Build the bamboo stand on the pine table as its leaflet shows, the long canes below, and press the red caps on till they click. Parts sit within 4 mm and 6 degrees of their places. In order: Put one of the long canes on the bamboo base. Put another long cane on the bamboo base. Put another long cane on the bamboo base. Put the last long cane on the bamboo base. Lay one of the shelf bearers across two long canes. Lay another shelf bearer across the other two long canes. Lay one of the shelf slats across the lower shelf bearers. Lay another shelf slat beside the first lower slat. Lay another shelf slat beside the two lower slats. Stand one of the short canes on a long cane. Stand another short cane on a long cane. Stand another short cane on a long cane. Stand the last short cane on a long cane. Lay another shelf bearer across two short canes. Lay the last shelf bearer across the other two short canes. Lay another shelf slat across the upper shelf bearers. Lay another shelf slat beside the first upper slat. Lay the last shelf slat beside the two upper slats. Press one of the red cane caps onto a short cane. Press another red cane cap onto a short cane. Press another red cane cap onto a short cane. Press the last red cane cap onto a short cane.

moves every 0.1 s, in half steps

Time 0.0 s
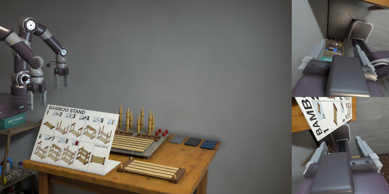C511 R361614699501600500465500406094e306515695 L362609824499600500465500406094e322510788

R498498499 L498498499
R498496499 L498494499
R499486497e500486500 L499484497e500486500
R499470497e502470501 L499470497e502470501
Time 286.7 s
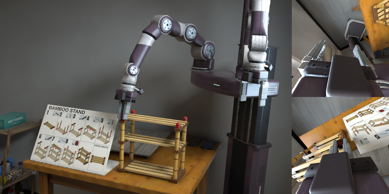C511 R474612656486597482419499558020e516501691 L607574598500600500455500589094e613456631

R500510504
R500504504
R501496503
R501492503
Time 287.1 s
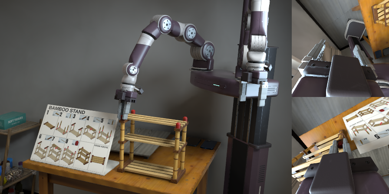C511 R474612656487598482419499558020e516500691 L607575598500600500455500589094e614456631

R501490503
hold
hold
hold
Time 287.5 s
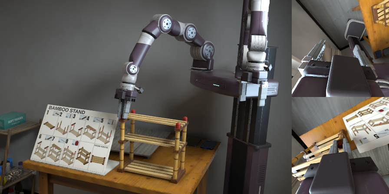C511 R474611657487598482419499558020e516500691 L607574598500600500455500589094e614456631

hold
hold
R501502503
R503506503500500500521
hold
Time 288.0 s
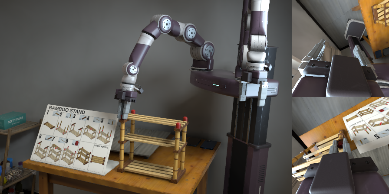C511 R474612657487598482419500558024e516500691 L607574598500600500455500589094e614456631

R501500503
hold
R501496503
R501480503
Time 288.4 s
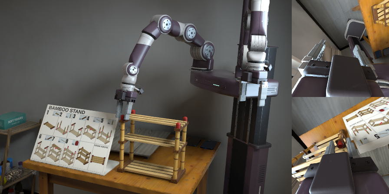C511 R474611657487598482419500558041e516500691 L607575598500600500455500589094e614456631

R501460503500500500540
R501444503500500500540
R502434501500500500536
R502424501
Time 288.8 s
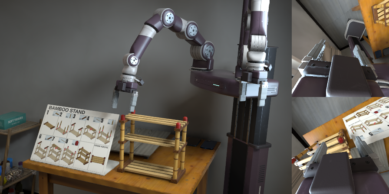C511 R474599657487597482419499558094e519492693 L607575598500600500455500589094e614456631

R501420503
R501434503
R501452503
R499472502
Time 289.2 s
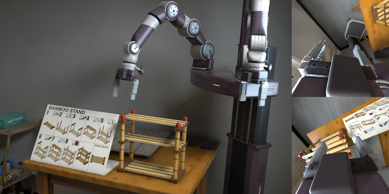C511 R474586657487598482419499558094e524484696 L607575598500600500455500589094e614456631

hold
hold
hold
hold
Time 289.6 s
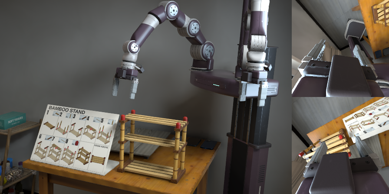C511 R474586657487598482419499558094e524484697 L607575598500600500455500589094e614456631

hold
hold
hold
hold
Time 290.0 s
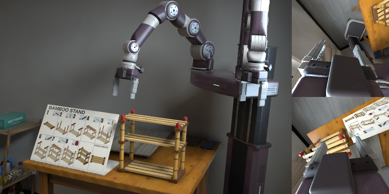C511 R474586657487598482419499558094e524483697 L607575598500600500455500589094e614456631

done
